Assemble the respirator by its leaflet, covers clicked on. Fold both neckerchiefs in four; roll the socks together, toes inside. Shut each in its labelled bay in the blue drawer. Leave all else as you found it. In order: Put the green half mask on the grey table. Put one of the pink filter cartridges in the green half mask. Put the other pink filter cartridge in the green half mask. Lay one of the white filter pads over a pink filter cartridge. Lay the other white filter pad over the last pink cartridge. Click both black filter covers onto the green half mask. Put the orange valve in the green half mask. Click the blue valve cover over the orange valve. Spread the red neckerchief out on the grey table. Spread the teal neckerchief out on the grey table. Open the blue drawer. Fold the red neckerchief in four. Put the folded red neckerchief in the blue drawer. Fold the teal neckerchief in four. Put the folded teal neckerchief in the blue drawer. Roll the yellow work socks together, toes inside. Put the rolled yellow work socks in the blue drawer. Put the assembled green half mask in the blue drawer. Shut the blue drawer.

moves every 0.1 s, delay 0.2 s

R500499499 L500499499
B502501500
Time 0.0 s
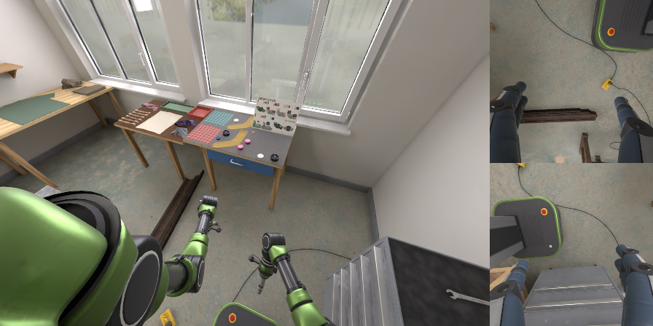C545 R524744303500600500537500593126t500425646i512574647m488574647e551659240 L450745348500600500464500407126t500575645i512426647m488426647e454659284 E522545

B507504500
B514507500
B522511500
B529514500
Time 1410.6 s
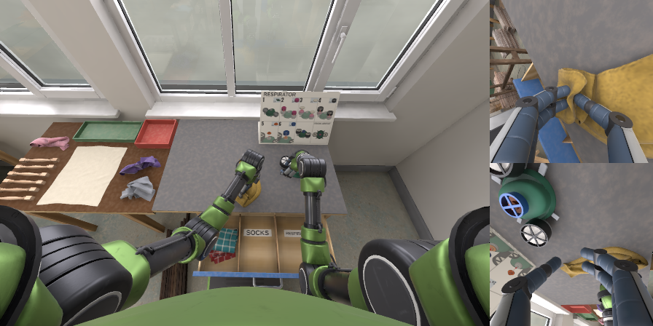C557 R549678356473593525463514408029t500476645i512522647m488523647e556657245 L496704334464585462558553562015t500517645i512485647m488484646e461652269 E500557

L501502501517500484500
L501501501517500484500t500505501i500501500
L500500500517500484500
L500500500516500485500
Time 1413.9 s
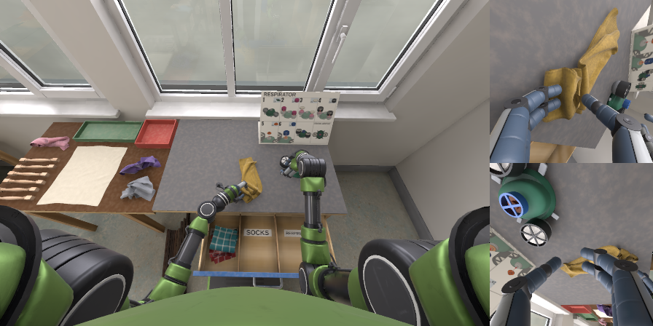C557 R547677359473593525462514408029t500476645i512522647m488523647e553657247 L496700340546575548551433554029t500524645i512477646m488477646e435653223 E500557

hold
hold
R495501494500501501500t500496500i500505500m500504500
R490503488499503503500t500488500i500513500m500512500
R484505481499504505500t500480500i500520500m500520500
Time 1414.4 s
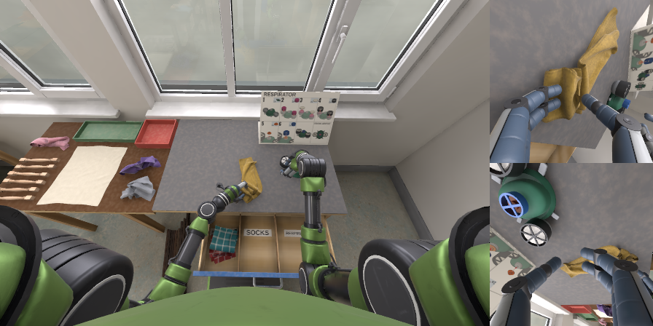C557 R547677359473593525462514409031t500476645i512523647m488523647e553657247 L496700340546574548551433554029t500524645i512477646m488477646e435653223 E500557

R479506476499505506500t500484500
R476507473499506507500
R475508471499506508500
R474508470498507508500
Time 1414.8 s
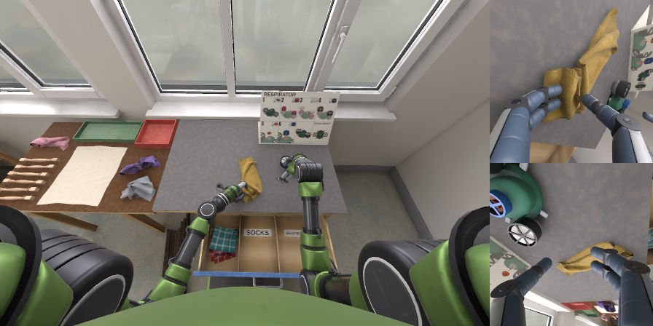C557 R541679353470592526457511410066t500458646i512540647m488541647e553656239 L496700339546574549551433554029t500524645i512477646m488477646e435653223 E500557

R474509470498507508500
R473509470498507509500
R473510471499506509500
R473511472499506509500
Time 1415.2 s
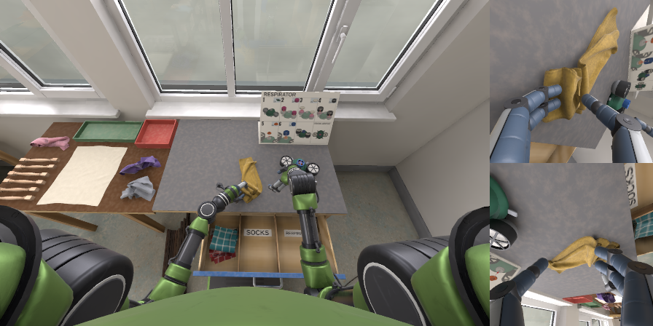C557 R531682342462589527448504415069t500456646i512543647m488543647e556655229 L496700340546574549551433554029t500524645i512477646m488477646e435653223 E500557

R472512473499506509500
R471513475499507509500
R471514476500507510500
R471515476500507510500
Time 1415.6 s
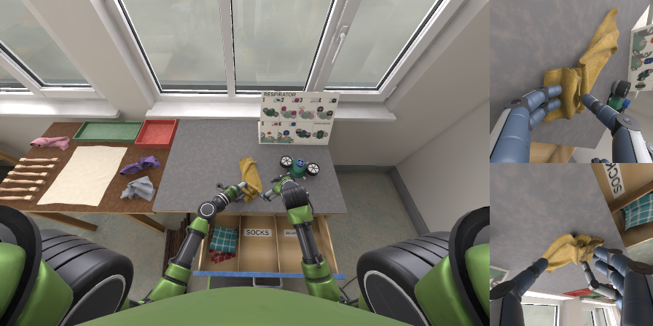C557 R523686334456585529443498418069t500456646i512543647m488543647e561653221 L496700340546574549551433554029t500524645i512477646m488477646e435653223 E500557

R471515476500507510500
R473514478500506509500
R476512480500505508500
R481509485500504506500
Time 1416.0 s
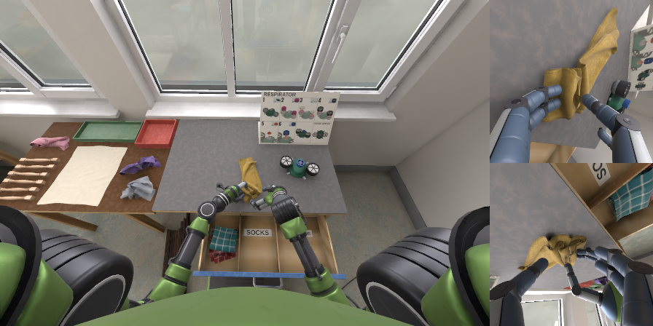C557 R512691326450580533436492423069t500456646i512543647m488543647e569650217 L496700340546574549551433554029t500524645i512477646m488477646e435653223 E500557

R485508488500504505500
R491505492
hold
hold
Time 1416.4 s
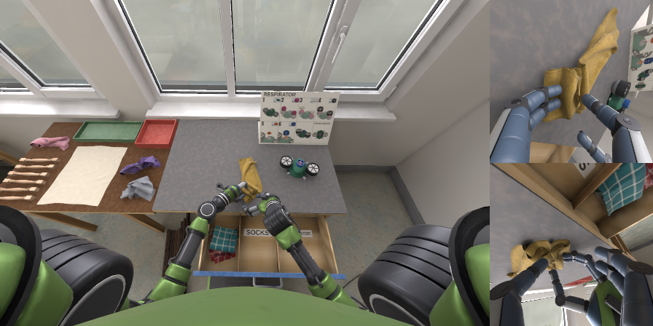C557 R506694322446576536433487427069t500456646i512543647m488543647e574650218 L496700340546574549551433554029t500524645i512477646m488477646e435653223 E500557

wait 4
R499499500
hold
hold
hold
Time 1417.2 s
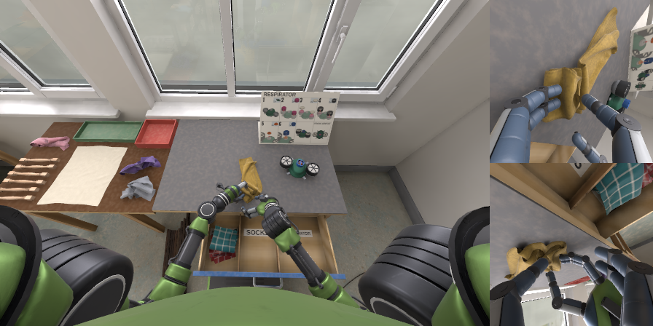C557 R505694321446576536433487427069t500456646i512543647m488543647e574650218 L496700340546574549551433554029t500524645i512477646m488477646e435653223 E500557

L498497499498500502500
L496496498495500504500
L494494495493500506500
L491495492492500507500
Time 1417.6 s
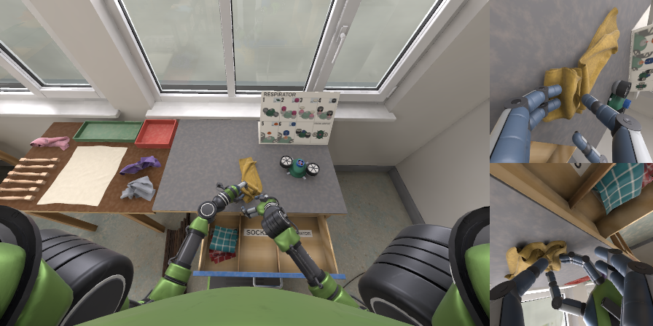C557 R505694321446576536433487427069t500456646i512543647m488543647e574650218 L495699339544577546553436556029t500524645i512477646m488477646e435653223 E500557

L490496490492500508500
L490499489491500508500
L492502491491500508500
L494505494491500508500
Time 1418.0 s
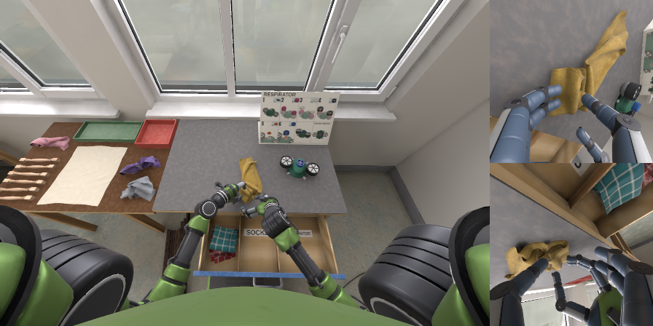C557 R505694321446576536433487427069t500456646i512543647m488543647e574650218 L492698336537585538559447561029t500524645i512477646m488477646e435653222 E500557

L498508498491500509500
L500510501490500510500
L502510503490500510500
L502509503490499510500
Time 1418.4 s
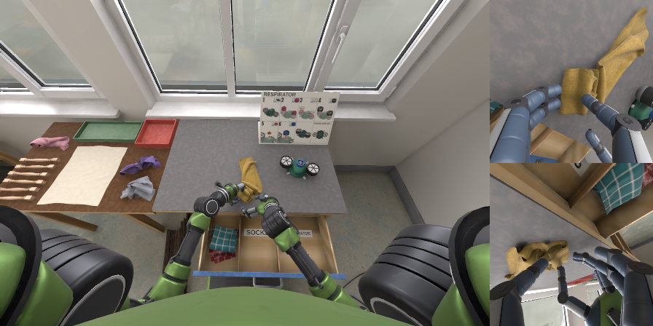C557 R505694321446576536433487427069t500456646i512543647m488543647e574650218 L491701335529591530563458566029t500524645i512477646m488477646e435654226 E500557

L503508503490500510500
L503507503491500509500
L503505502492500507500
L501503501494500505500
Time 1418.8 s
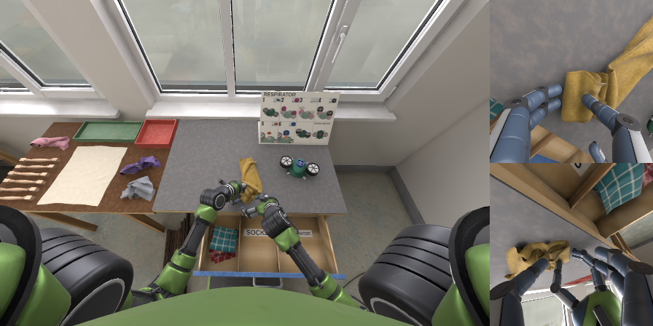C557 R505694321446576536433487427069t500456646i512543647m488543647e574650218 L492704336518597519567474570029t500524645i512477646m488477646e437655233 E500557

hold
L500500500498500502500
hold
hold
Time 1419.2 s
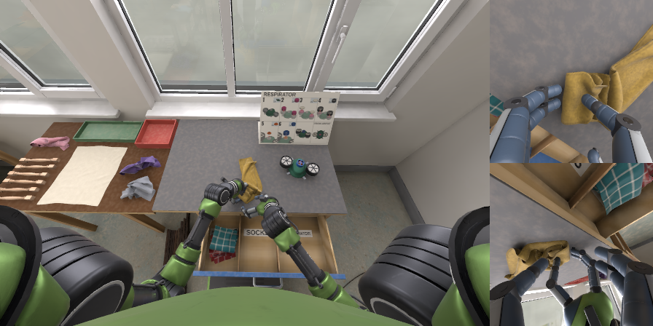C557 R505694321446576536433487427069t500456646i512543647m488543647e574650218 L492705336514598513568481571029t500524645i512477646m488477646e438656237 E500557

Lt500501501
hold
Lt500496500i500505500m500505500
L501502500501500500500t500495500
Lt500495500i500505500m500505500
L501502501502500499500t500495500i500505500m500505500
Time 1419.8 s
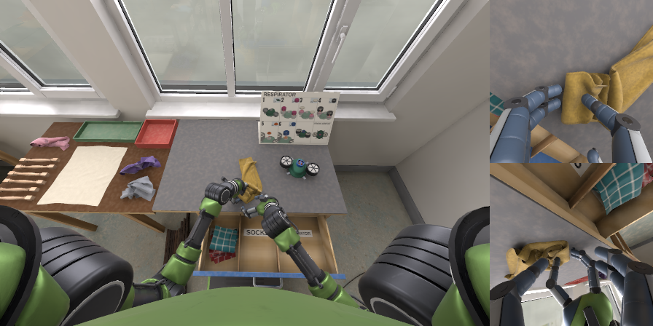C557 R505694321446576536433487427069t500456646i512543647m488543647e574650218 L492705336513598514568481571024t500521645i512480647m488480647e438656237 E500557

L501502501503500498500t500495500i500505500m500505500
L501502500503500497500t500495500i500505500m500505500
L501502500503500497500t500495500i500505500m500505500
L501501500503500497500t500495500i500505500m500505500
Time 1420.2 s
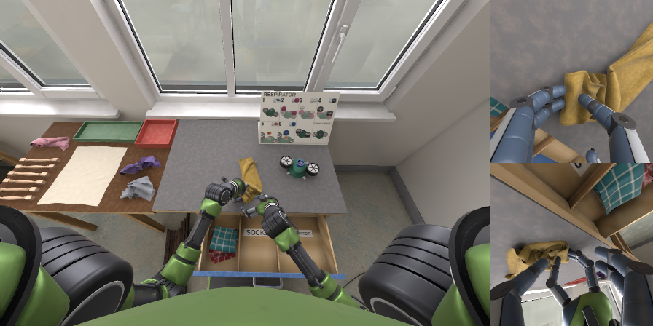C557 R505694321446576536433487427069t500456646i512543647m488543647e574650218 L493705337515598516567478570016t500517646i512485647m488485647e438656236 E500557

L501501501503500497500t500494500i500505500m500505500
L501501501t500494500i500505500m500505500
L501501501500500500500t500494500i500505500m500506500
L501500501498500502500t500494500i500506500m500506500
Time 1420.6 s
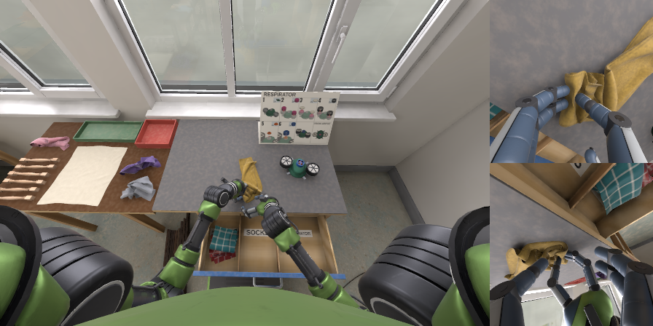C557 R505694321446576536433487427069t500456646i512543647m488543647e574650218 L493705338518596520566473570006t500513646i512490647m488490647e437656235 E500557

L502500501497500503500t500499499i500506499m500507499
L502500501496500504500i500507499m500508499
L501501501496500504500t500493497i500505497m500506497
Lt500486495i500508496m500509496
